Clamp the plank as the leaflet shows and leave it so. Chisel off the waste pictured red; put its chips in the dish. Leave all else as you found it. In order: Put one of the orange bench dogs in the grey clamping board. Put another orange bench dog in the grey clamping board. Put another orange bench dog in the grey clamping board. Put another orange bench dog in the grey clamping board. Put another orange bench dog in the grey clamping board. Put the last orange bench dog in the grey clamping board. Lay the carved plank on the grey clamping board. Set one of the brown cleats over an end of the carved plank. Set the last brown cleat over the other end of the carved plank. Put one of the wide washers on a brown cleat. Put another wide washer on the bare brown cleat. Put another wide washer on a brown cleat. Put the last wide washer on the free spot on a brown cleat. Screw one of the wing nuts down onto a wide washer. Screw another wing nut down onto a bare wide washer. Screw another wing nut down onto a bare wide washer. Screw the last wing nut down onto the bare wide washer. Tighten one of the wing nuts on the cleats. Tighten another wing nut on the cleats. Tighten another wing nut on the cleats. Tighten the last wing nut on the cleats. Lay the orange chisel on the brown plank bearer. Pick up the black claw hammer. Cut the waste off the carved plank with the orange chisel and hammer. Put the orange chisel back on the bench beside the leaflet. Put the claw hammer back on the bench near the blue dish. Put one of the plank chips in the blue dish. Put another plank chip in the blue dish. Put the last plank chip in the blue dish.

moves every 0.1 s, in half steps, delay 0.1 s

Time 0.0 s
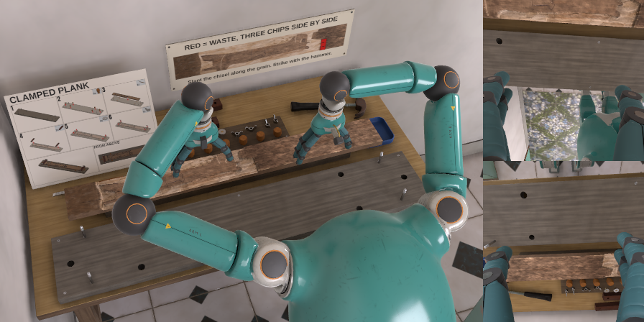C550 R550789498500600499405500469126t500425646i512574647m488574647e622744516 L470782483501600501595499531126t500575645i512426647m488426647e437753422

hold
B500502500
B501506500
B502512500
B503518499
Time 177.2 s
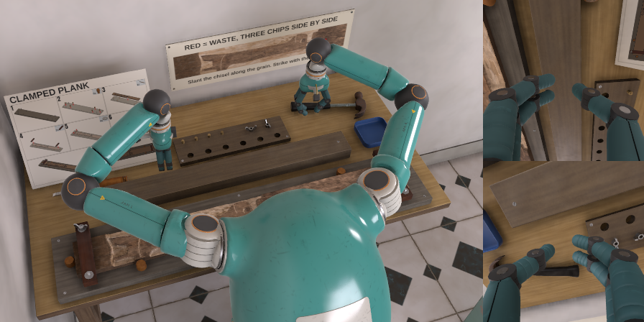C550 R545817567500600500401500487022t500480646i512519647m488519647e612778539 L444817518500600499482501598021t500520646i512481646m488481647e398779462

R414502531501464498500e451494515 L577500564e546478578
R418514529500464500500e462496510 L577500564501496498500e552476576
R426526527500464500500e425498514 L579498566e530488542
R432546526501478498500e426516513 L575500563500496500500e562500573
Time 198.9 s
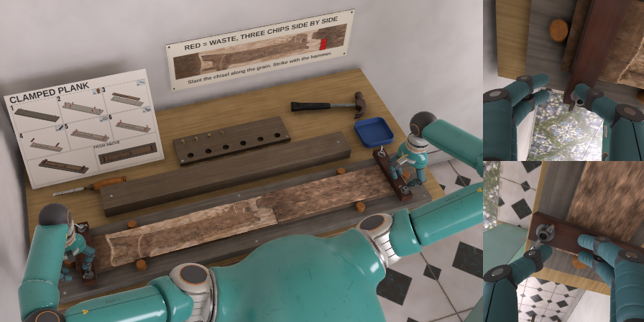C550 R616830503501600501431500573032t500477645i512526646m488526646e650753437 L389829431500600500584500554031t500523644i512474647m488474646e401761357

R459502467498464499500t500495501 L524500454500466500500t500505501e532494456
R450500488498466499500 L503500449500466500500t500503501e533496455
R455500513499466502500t500499500 L479500459500466500500
R470500530499466502500 L465500476500466500500
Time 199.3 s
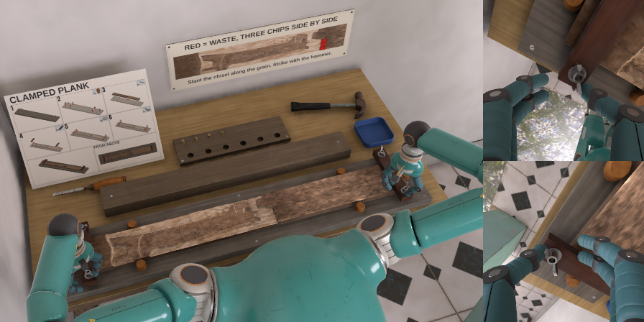C550 R608830498501600500415501552039t500469646i512526646m488526646e650755440 L393829422500600500567500574039t500530646i512474647m488474646e408759349

R491500538500466500500t500504499 L463502501500464500500t500497500
R516500540503464499500 L468502522500464500500t500495499
R536500525501464498500t500503499 L487500540499466502500
R547502503500464500500t500501500 L509500547499464502500t500498499
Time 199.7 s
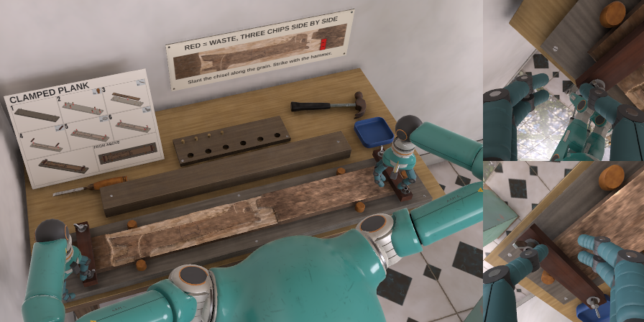C550 R607830504501600500404500528034t500474645i512526646m488526646e650757444 L386829422500600500545500589035t500526645i512474647m488474646e405758353

R541502475500464500500t500498501 L532502534502464501500
R528502456500464500500 L549502517502466501500t500503501e496502507
R507502447500466500500t500496501 L554500495500466500500t500504501
R485502451500466500500t500496501 L547500477500466500500t500504501
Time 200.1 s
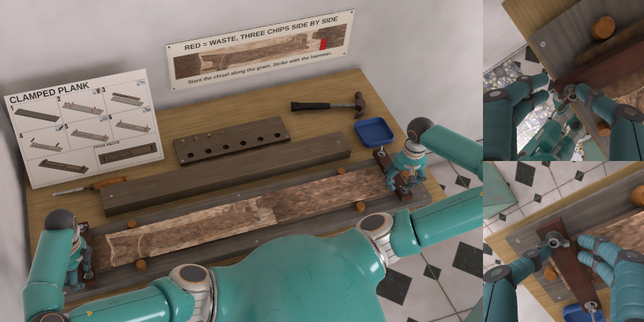C550 R614831499501600500400501501034t500475645i512526646m488526646e650754434 L393829428500600500521500598034t500525645i512474647m488474646e404758355

R468500466500466500500 L529500461500466500500
R459498486500466500500e506514516 L506500456500466500500
R462500510498464499500 L483500464500466500500
R474500528500464500500t500505499 L467500480500464500500t500496499
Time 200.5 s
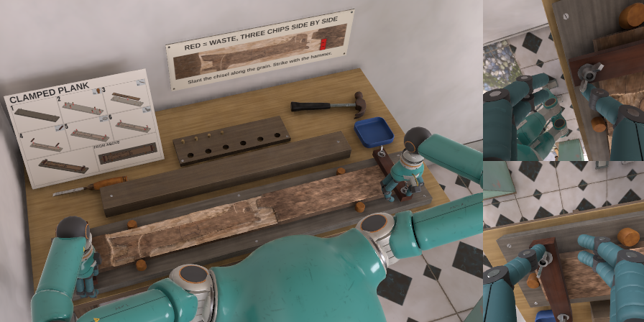C550 R607831493501600501403501476041t500468646i512526646m488526646e651756436 L398829421500600500495500600040t500531646i512474647m488474646e411755348

R495500543502464501500t500505499 L461502505500464500500t500495499
R517502543500464500500 L465502527499464502500t500495499e474506528
R538502526500464500500 L484502545499464502500
R551502503500464500500 L507502551500464500500t500502501
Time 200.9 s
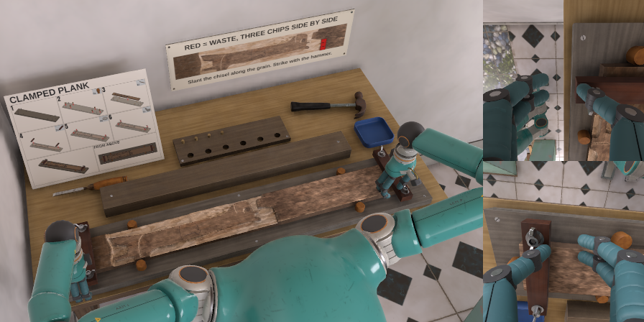C550 R607831499501600500413501451032t500476645i512526647m488526646e651757440 L391830422500600500468500595032t500523644i512474647m488474646e407755352

R549502478500464500500t500496501 L530500542500464500500t500504501
R537500460500466500500t500496501 L547500527500466500500t500504501
R514500451501466498500t500496501 L553500504502466501500t500504501
R494502452500466500500e499502456 L547500484502466501500
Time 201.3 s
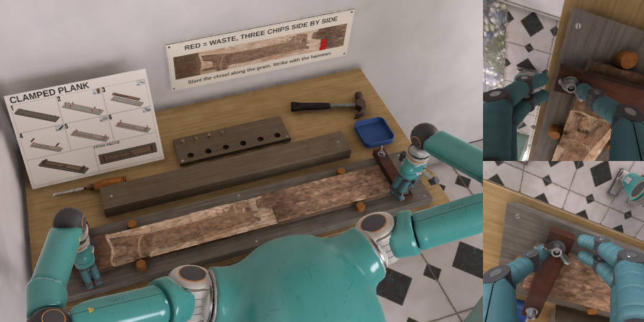C550 R616831494501600501429501430037t500472646i512526647m488526646e651755428 L398830429500600499444500583037t500528646i512474647m488474646e405755356

R475502466500466500500e502508482 L527500468500466500500
R463500487500466500500t500503499e504510512 L504500462500466500500t500497499
R465500512498466499500t500505499 L481500468500464500500t500496499
R475500534500464500500t500504499 L462502481498464499500t500495499
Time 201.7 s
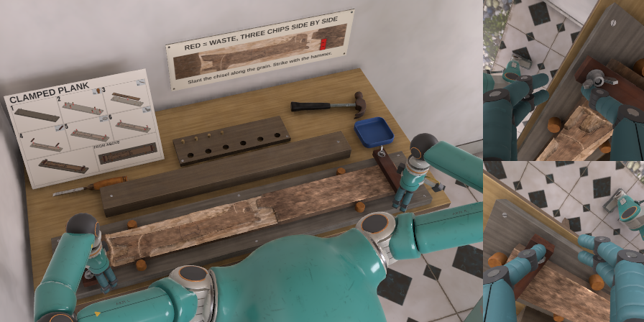C550 R611831488501600501449501414038t500471646i512526647m488526646e652757429 L403830423499600500425499566039t500530646i512474647m488474646e411752351

R497500544500464500500 L456502508498464499500
R518498544500464500500 L461502532500464500500
R542500531500464500500 L480502547502464501500e466512540
R554502510500464500500t500496501 L500500553502464501500t500504501e464516543
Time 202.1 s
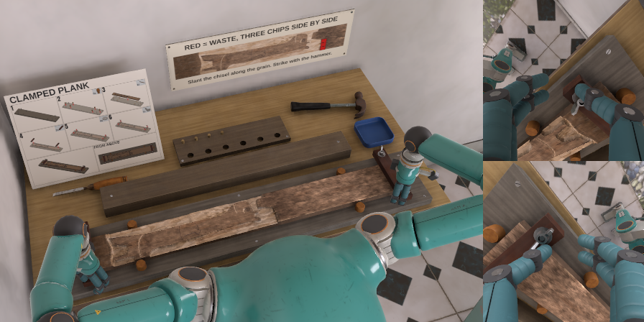C550 R611831496500600501474501403032t500477644i512526647m488526646e652758434 L395830425500600499410500544032t500523645i512474647m488474646e407752356

R551502486500466500500t500496501 L522500546502466501500e471512539
R541502468500466500500t500497501 L538500533500466500500t500503500e481506528
R519500457501466498500 L545500509500466500500t500501500e496498509
R495500458501466498500 L542500488500466500500e511490491
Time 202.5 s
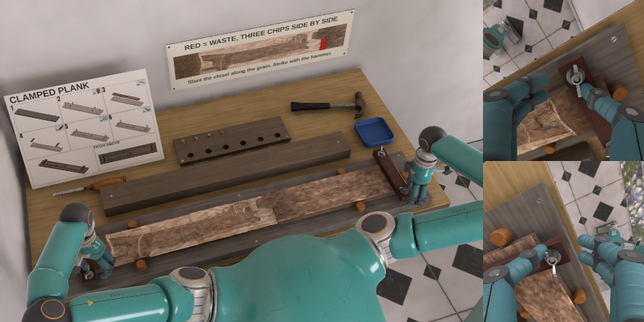C550 R621831492500600501500501400039t500470646i512526647m488526646e652758423 L401830434500600499402500519039t500530646i512474647m488474646e403753361

R476500472500466500500t500503499 L523500470500464500500t500497499e524486475
R463500490499464502500t500505499 L504500459498464499500t500495499
R467500509500464500500 L485502468500464500500t500495499
R477500516500466500500 L477504477497464501500t500497499
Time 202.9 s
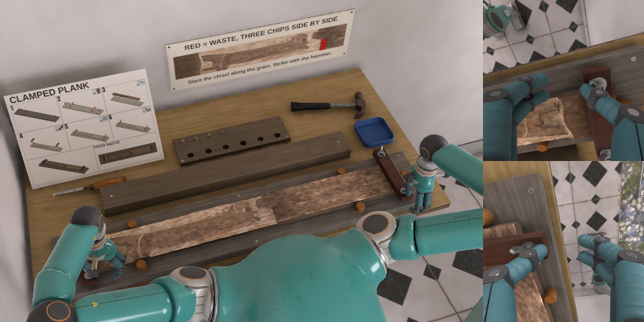C550 R617831488500600502526501403035t500474645i512526647m488526646e652759423 L405830430500600501400500494034t500525645i512474647m488474646e408751357

R487500505499476502500 L486504493497476501500t500503501
R492500490t500495501 L499504502t500507502
R493502488t500493501 L502504504t500509503
Rt500493501 Lt500509503
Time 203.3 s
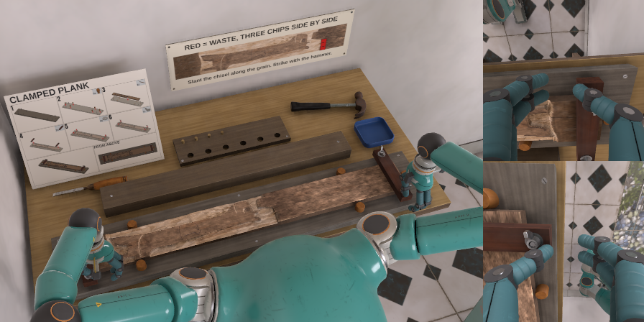C550 R616831488499600502538502407032t500476645i512526647m488526646e652759422 L404830428499600500402499480030t500521644i512474647m488474646e408750357

Rt500494501 Lt500510503
L496506499t500510502
R497498505t500500501i500496500m500497500 L494502498t500500501i500504500m500504500
R498480506t500503501i500495500m500496500 L491486499t500497501i500505500m500505500
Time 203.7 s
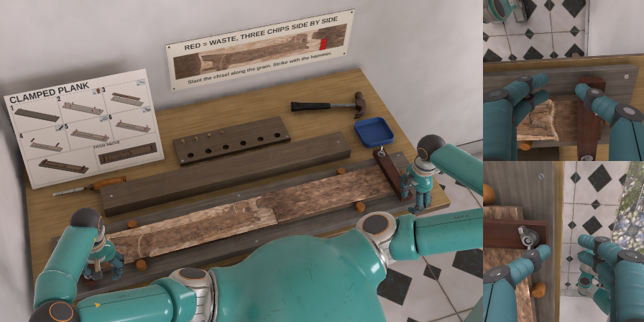C550 R616831487500600502539502408034t500475645i512526647m488526646e652759422 L405829429499600500402499480033t500524645i512474647m488474646e408750357

R499464512t500503501 L486470503i500505500
R499468526498498499500t500504500i500496500m500496500 L471470504501498498500t500499500i500501500m500501500
R497484544t500501500i500499500m500500501 L457482507500496500500t500495498i500504499m500503499
R498494549500496500500t500505498i500496499m500497499e506510552 L453494509500496500500t500499500i500503500m500503500e487510508
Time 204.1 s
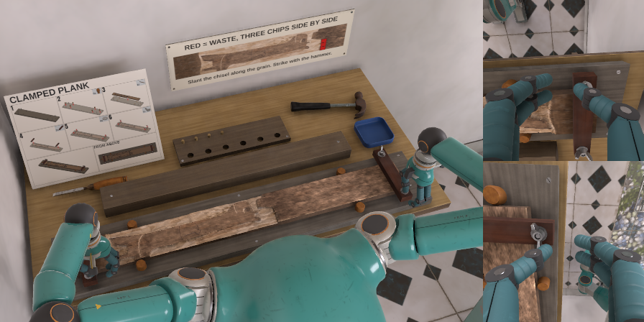C550 R616826491500600501539501408026t500478646i512520646m488521646e653759428 L400824429500600500402500479026t500521646i512478647m488478646e408750357

R500496543t500501500i500499500m500499500 L458498508500496500500t500496499i500503499
R500496524t500505499i500496499m500496499 L474498502t500493498i500505499m500505499
Rt500499501i500500501m500499501 Lt500501500i500500501m500500501
Rt500502500i500498500m500498500 L500500500i500499501
